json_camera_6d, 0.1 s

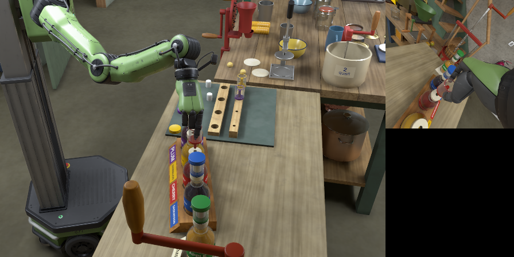R 6 1 1158, 0 81 59, 12 59 -80, 19, tips 15 24 124, 15 71 125, 7 45 63, -10 42 57. Base. Camera 941, -1 -81 -59
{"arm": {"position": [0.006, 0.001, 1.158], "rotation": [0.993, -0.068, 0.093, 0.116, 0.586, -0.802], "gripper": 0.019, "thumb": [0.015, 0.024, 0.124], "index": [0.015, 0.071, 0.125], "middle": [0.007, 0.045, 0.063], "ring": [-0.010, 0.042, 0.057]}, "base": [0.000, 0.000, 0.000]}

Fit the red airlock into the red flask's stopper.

{"arm": {"position": [0.006, 0.004, 1.162], "rotation": [0.994, -0.063, 0.087, 0.108, 0.580, -0.807], "gripper": 0.003, "thumb": [0.016, 0.038, 0.121], "index": [0.016, 0.057, 0.122], "middle": [0.007, 0.045, 0.063], "ring": [-0.010, 0.042, 0.056]}, "base": [0.000, 0.000, 0.000]}
